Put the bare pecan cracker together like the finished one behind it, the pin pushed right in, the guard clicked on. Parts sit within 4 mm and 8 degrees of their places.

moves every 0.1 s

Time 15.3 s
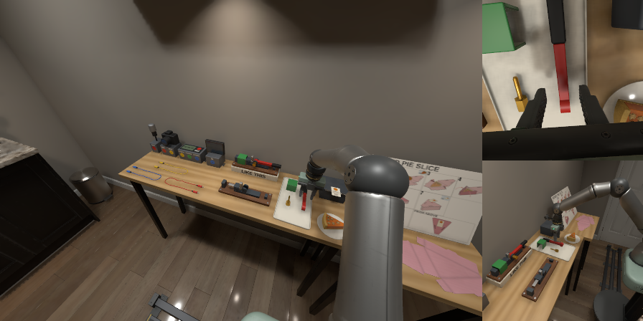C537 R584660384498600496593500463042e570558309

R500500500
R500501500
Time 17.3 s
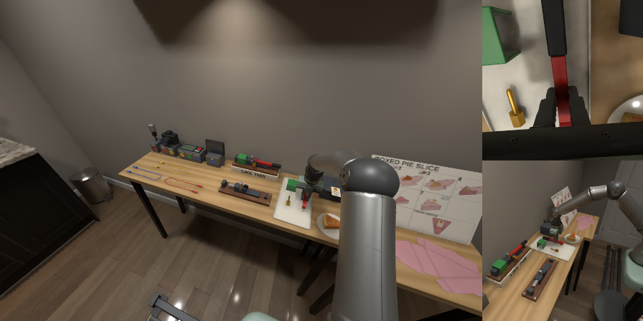C537 R584666386499600496593500463015e570561312

R478463504502511501500
R467472506503522501500
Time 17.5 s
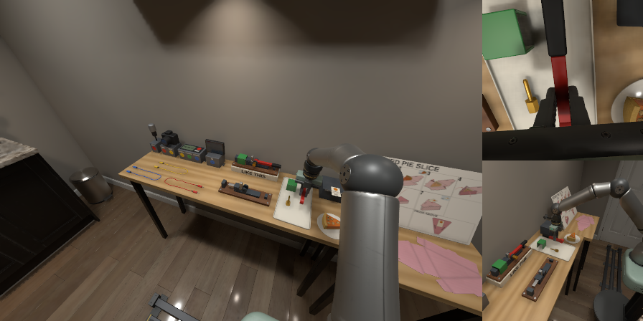C537 R579657386498600497590501456015e567557309

R458486508504532501500
R452496509504536500500
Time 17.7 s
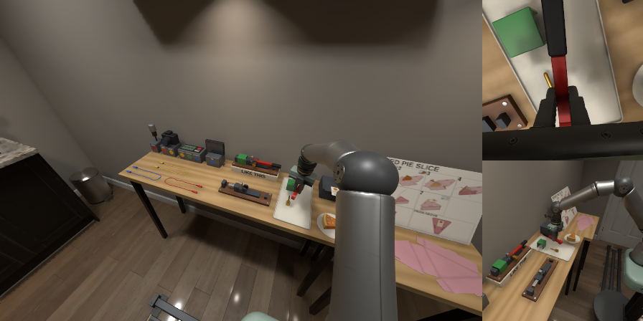C537 R570654388497600501576503435015e561554308

R449499510504536500500
R448500510505536501500
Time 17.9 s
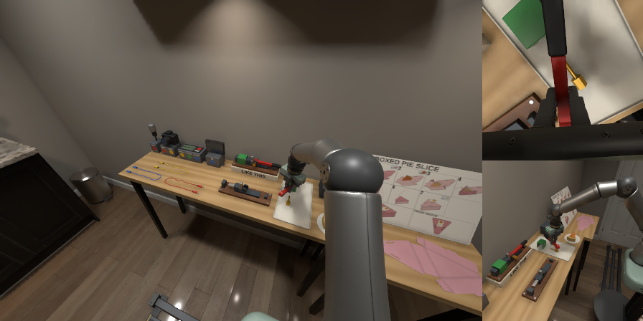C537 R559654390498600504555505417015e553553308

R448500510506536501500
R448500509505536501500
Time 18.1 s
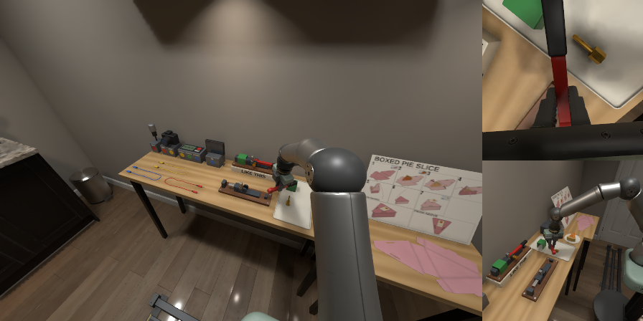C537 R547654392499600509530509405015e545553307

R449500509505536501500
R452500509505534501500
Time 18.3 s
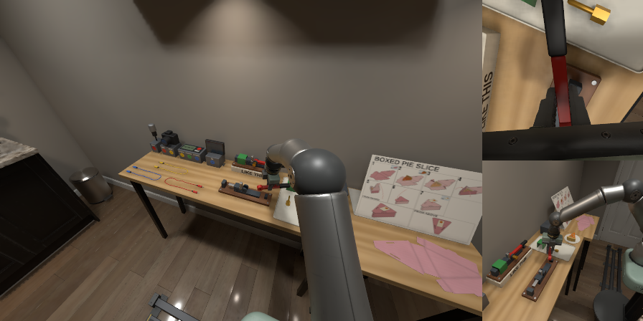C537 R536654394501599513503513401015e536553307

R456500508504530501500
R467500506503523500500e476507500
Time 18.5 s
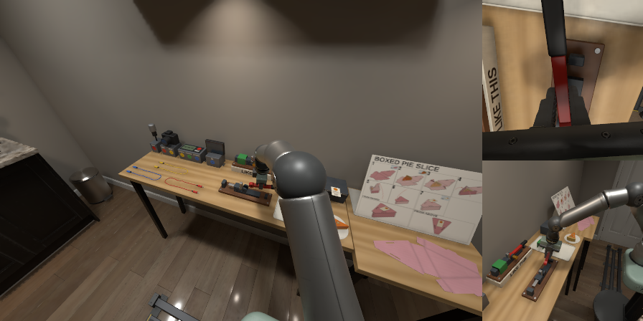C537 R526654396504599515480516403015e528555307

R480500504502515500500e485505500
R491499502501507501500e493502500
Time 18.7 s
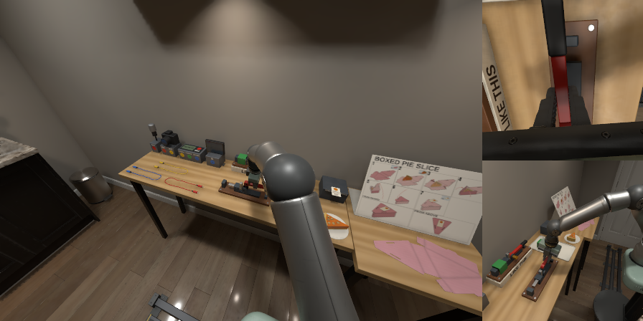C537 R521654397506599516468517407015e524556307

R497500500500502500500e498501500
hold
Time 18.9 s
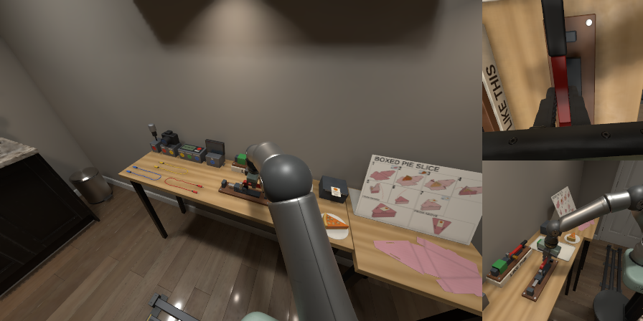C537 R520654397506598516466517407015e524556307

R501500500500500500500
R501500500
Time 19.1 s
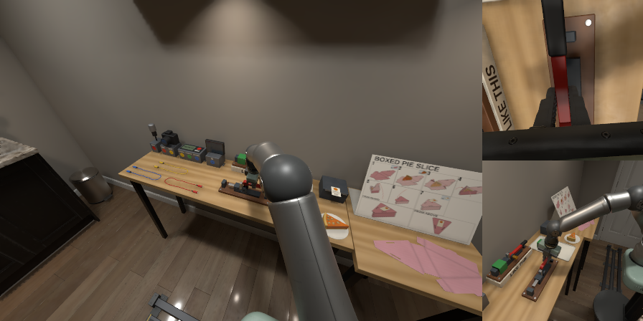C537 R520654397506598516466517407015e524556307

R499502498
R497505497500501500500
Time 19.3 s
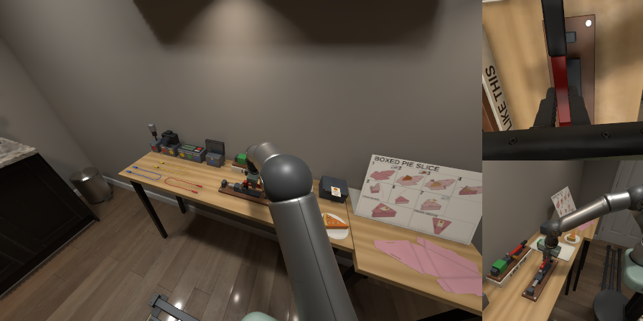C537 R520654397506599516466517407015e524556307

R497506496
R499506496499500500500
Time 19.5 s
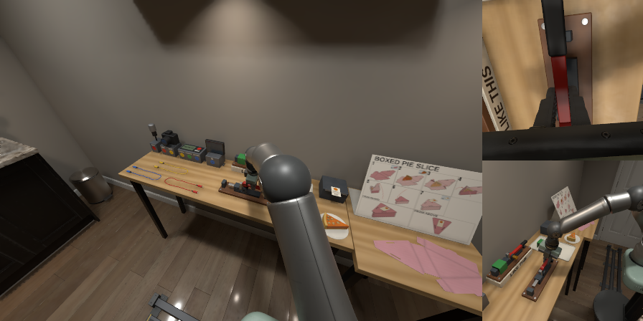C537 R519656396506599516465517408015e523556307

R500507498496500501500
R500510500493500503500
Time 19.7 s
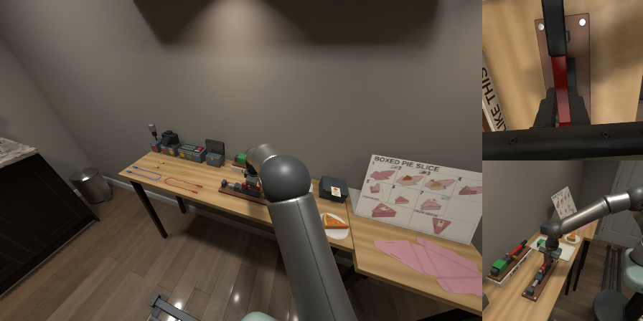C537 R519657396506599515465516408015e524557308

R500513501490500504500
R500513501489500504500
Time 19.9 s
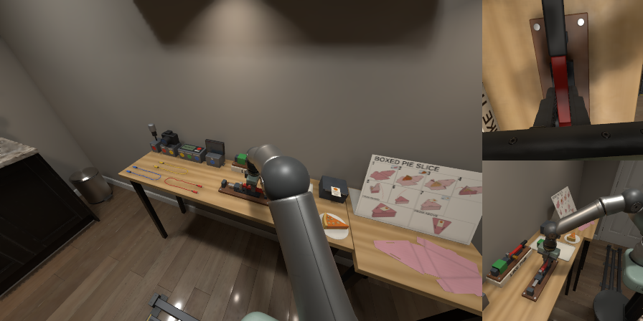C537 R519660396502600506465507407015e525561312

R499511501493500503500
R499507501
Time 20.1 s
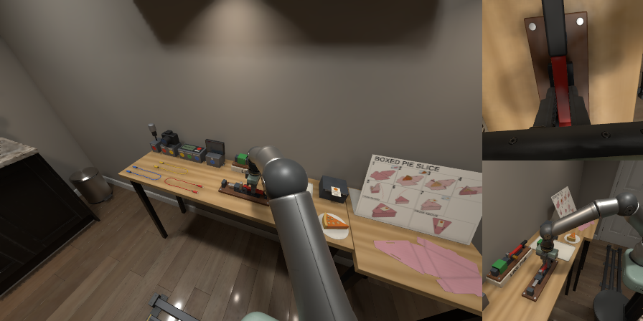C537 R519663396500600500465500406015e527565315

hold
hold
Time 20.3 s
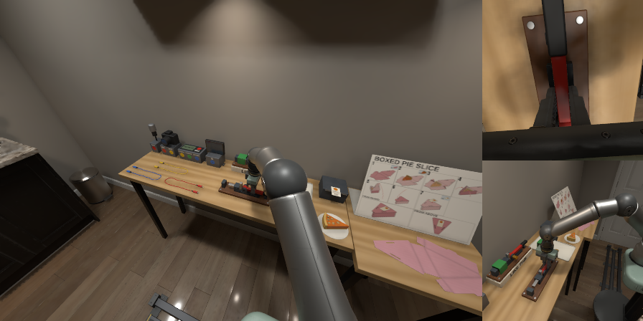C537 R519664396500600500465500406015e527565315

hold
R500500500500500500531
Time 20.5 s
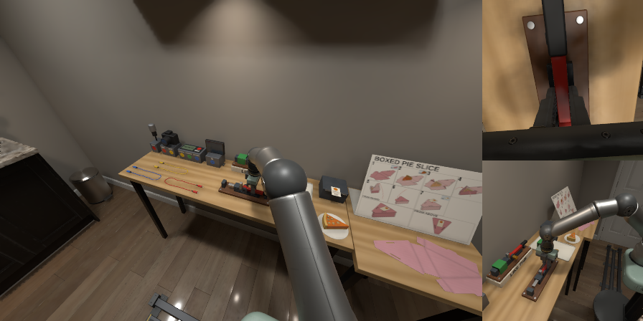C537 R519664396500600500465500406015e526565315

hold
hold
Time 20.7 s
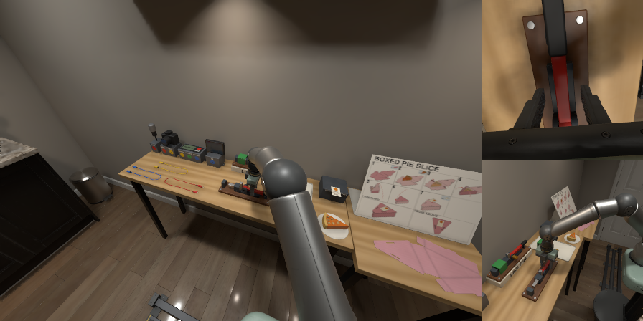C537 R519664396500600500465500406046e526565315

hold
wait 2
R504490499
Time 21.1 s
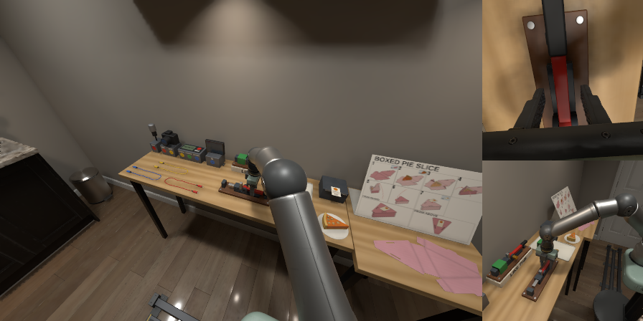C537 R519663396500600500465500406046e526565315

R508480497500497500500
R516481495500485500500
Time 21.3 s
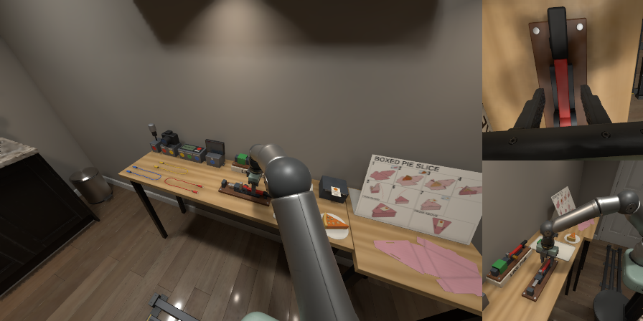C537 R521658395500600500470500405046e528563314

R523488492500472500500
R530494491500466500500
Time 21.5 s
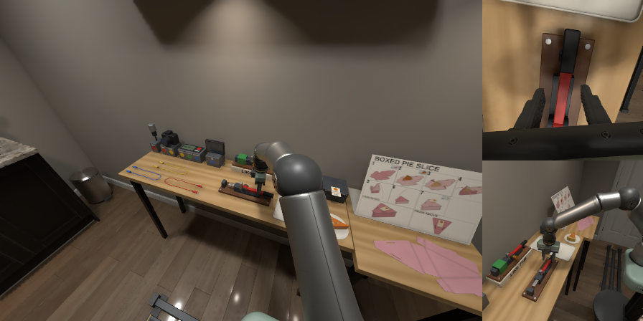C537 R527656393500600500493500400046e532560312

R534497489500465500500
R535499489500465500500
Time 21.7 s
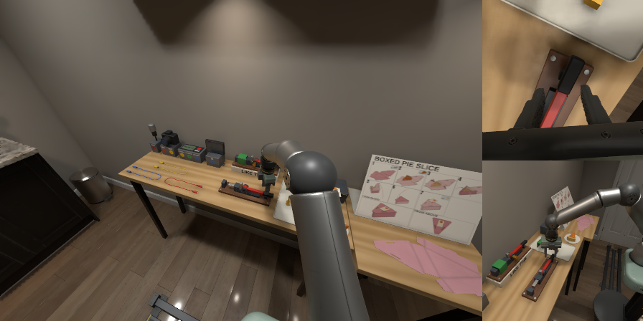C537 R535656391500600500520500402046e537557311

R534499488500465500500
R534499488500464500500
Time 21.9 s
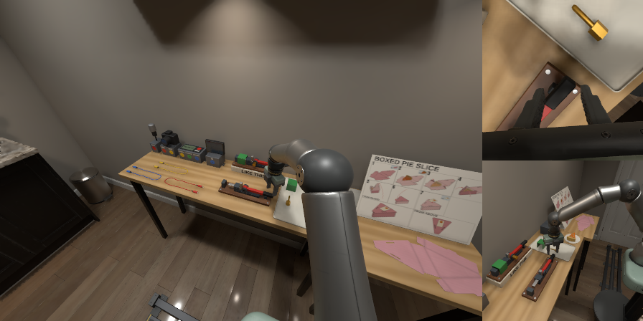C537 R543656388500600500546500411046e543554309

R535499489499464499500
R535499489499464499500
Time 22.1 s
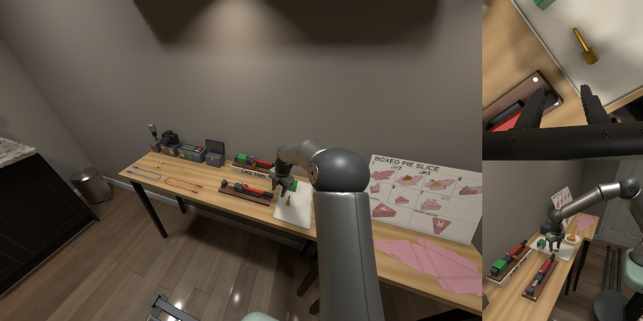C537 R550655386500600500569500427046e548553307

R534500489500465500500
R530504490500470500500
